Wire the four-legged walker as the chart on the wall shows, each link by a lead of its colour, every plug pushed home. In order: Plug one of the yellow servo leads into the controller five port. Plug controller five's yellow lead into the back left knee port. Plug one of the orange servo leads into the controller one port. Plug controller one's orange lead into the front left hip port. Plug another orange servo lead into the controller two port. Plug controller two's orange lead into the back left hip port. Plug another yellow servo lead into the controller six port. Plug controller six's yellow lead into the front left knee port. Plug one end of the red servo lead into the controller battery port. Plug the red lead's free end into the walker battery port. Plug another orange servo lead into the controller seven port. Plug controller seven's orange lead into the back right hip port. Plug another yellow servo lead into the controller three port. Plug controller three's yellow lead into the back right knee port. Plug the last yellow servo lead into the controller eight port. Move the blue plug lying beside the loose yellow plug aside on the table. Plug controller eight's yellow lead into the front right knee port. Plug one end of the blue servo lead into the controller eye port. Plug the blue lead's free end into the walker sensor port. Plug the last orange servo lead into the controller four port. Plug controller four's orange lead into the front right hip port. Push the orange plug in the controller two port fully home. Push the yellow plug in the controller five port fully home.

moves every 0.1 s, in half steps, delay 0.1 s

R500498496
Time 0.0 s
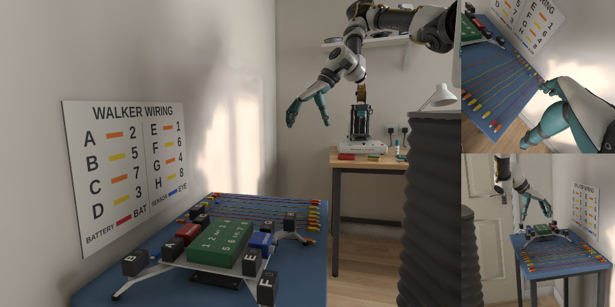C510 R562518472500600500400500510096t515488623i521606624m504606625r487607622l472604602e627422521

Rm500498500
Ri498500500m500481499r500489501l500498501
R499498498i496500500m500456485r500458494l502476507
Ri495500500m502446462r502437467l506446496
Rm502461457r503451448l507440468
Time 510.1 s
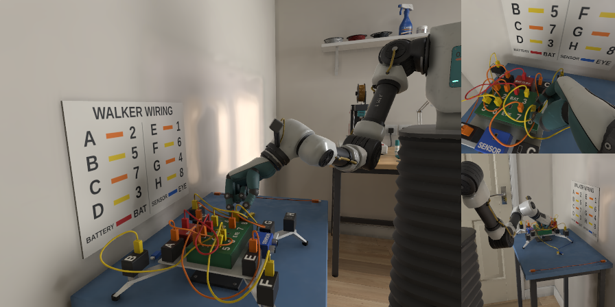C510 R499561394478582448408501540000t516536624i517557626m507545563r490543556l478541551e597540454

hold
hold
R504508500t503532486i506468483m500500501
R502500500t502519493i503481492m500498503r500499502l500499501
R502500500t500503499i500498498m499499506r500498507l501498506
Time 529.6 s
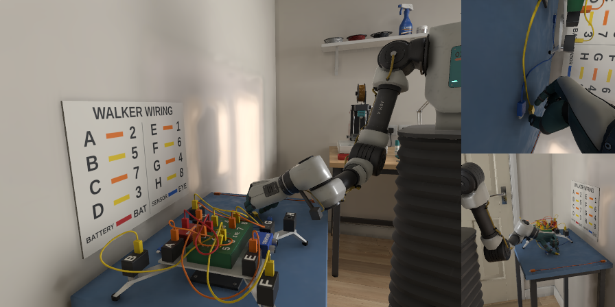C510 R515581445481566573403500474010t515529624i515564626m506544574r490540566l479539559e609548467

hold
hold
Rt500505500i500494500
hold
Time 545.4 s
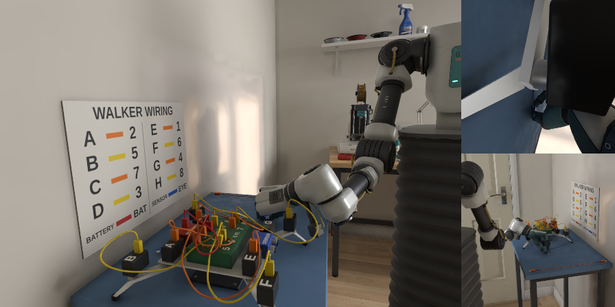C510 R523581434504566575400499506000t514537624i518559627m506544566r490541558l479540553e605542448

R495426513500494500500t504514495i500484494m500501498r499501499l500501499
R481408522500490500500t504509497i499490496m500501498l500501499
R464404533498486500500t504508498i499491497m500501499r500501499
R444414541498482498500t503509497i500492497m500500501r500501500
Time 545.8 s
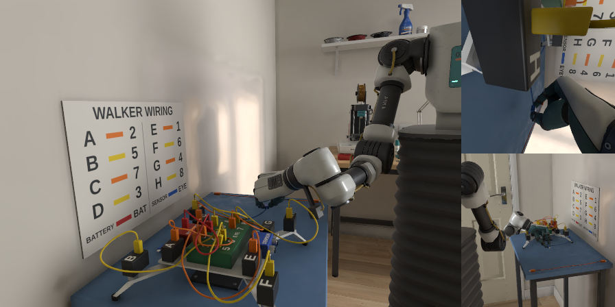C510 R521570436502566575400500503001t515535625i517558626m506545563r490541557l478541552e605543451

R433428546498480498500t502510497
R421440548500478500500
R415450549498478500500t502511497i502490497
R413458549498478500500t502513496i502488496m500500499r500501499
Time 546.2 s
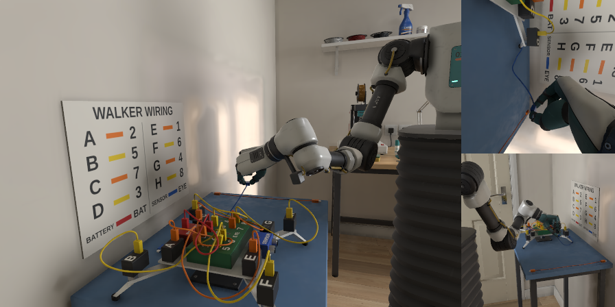C510 R507555445492567574401501489002t516535625i516559626m506545564r490542557l478541551e595540460

R413460551498478500500t501514496i502487496
R418460554498478500500t501516495i502485495
R425456559498480500500t502517494i503483494
R439452564498482502500t503518494
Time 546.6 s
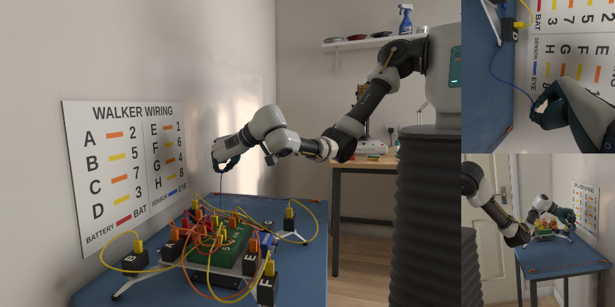C510 R487547457481568570404501473001t515536625i516559626m506545563r490543556l478541551e582533473

R458446566498484502500
R477444563498486500500
R491440561498490500500t502512496i501487496
R501438554498492500500t501508497i500491497
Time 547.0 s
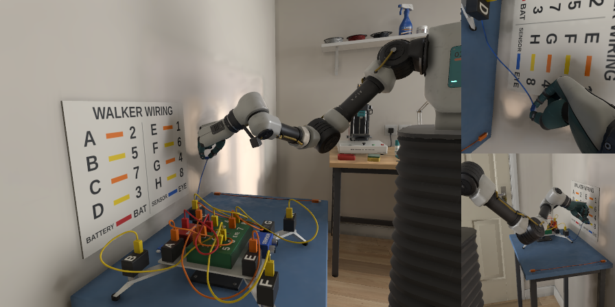C510 R478537470473569567407501462001t516536625i517559626m506545563r490543556l478541551e576526490

R506436548
R509434541m500500501
R510432535t501510497r500500501
R510428529500500500500l500500501
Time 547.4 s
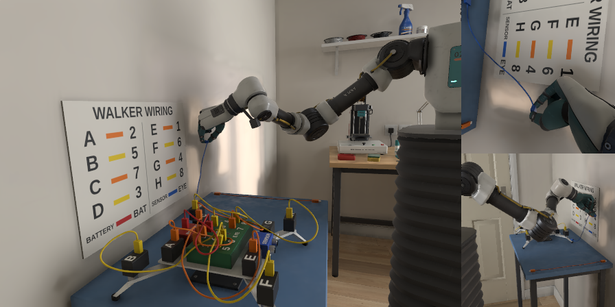C510 R478527478471569566408500460002t516535625i516558626m506545563r490543556l478541551e574519502

R511426523
R510438517
R507454511
R505474507
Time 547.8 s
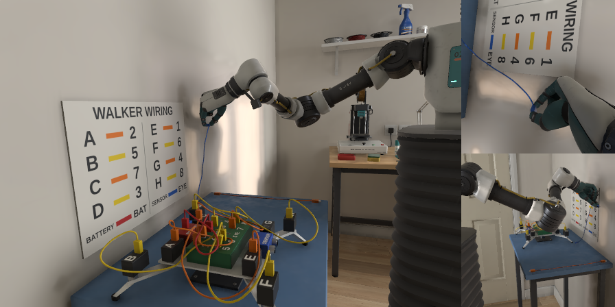C510 R480513483471569566408500460001t515535624i516558626m506545564r490543557l478541552e570507512

hold
hold
R502496498
hold
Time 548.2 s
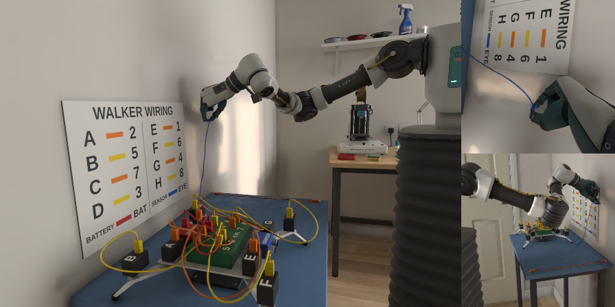C510 R480510485471570566408500460001t515535624i516558626m506545564r490543557l478541552e570503514

hold
R502482500
R502470500
R502472498
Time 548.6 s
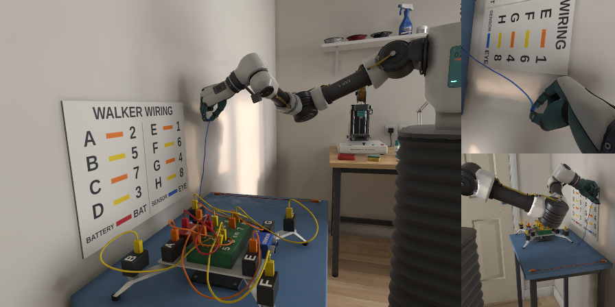C510 R480510485471570566408500460001t515535624i516558626m506545564r490543557l478541552e570503514

R502486498
hold
hold
hold
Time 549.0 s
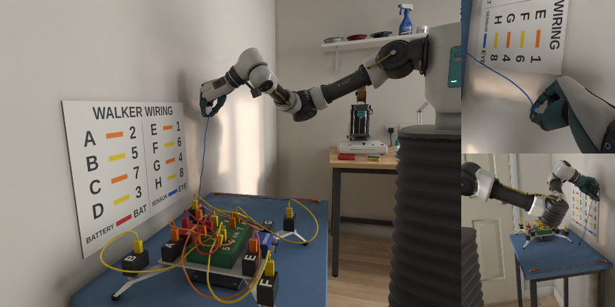C510 R480507485471570566408500460001t515535624i516558626m506545564r490543557l478541552e569503513

R503496496 B500500499
R503496488500498500500 B500499497
R501496476500496500500 B500499493
R500498466500496500500 B500498489
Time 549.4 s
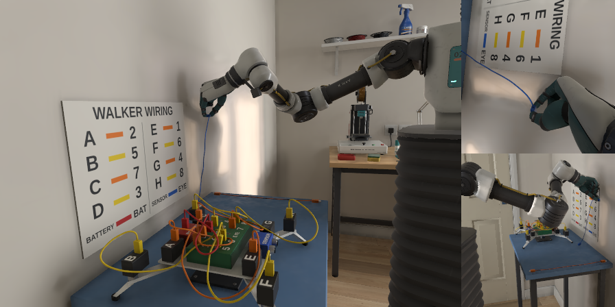C510 R480506484471569566408500460001t515535624i516558626m506545564r490543557l478541552e569504512

R500498456500494500500 B500498486
R501496447500492500500 B500497483
R499496439500492500500 B500496480
R500496435500492502500 B500496478
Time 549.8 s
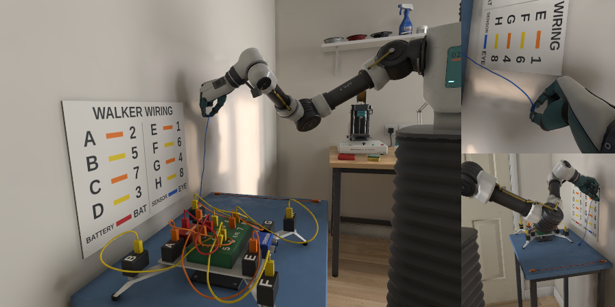C510 R480507484471570566409500459001t515535624i516558626m506545564r490543557l478541552e569512504

R500498433500490502500 B500496478
R501496431500490500500 B500496477
R500494433500490500500 B500496477
R500496436500492500500 B500496478
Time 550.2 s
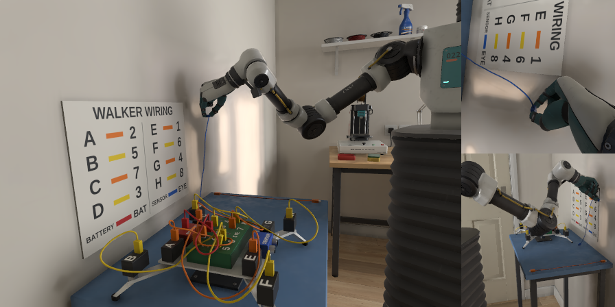C510 R480507484471570565409500459001t515535624i516558626m506545564r490543557l478541552e570518494

R502496442502492501500 B500497481
R501496448501492502500 B500497483
R500496456500494500500 B500497485
R501496466500496500500 B501498488
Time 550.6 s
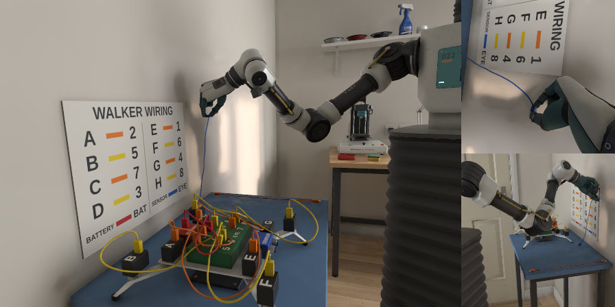C510 R480507484471569566409500459001t515535624i516558626m506545564r490543557l478541552e571520488

R502496479 B500499492
R502496487500498500500
hold
hold
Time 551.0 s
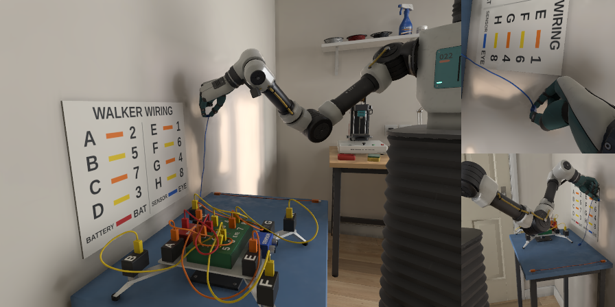C510 R480507484471570566408500460001t515535624i516558626m506545564r490543557l478541552e572520486

hold
hold
E512499
E539499
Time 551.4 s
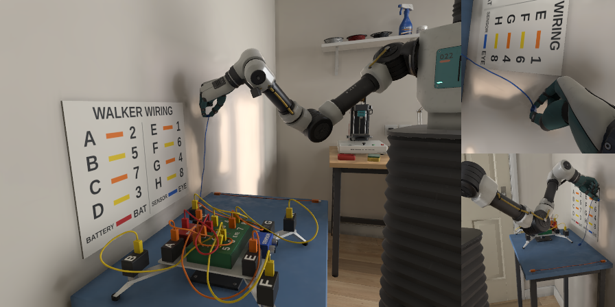C510 R480507484471570566409500460001t515535624i516558626m506545564r490543557l478541552e572520486

E572499
E597499
E603499
E588499
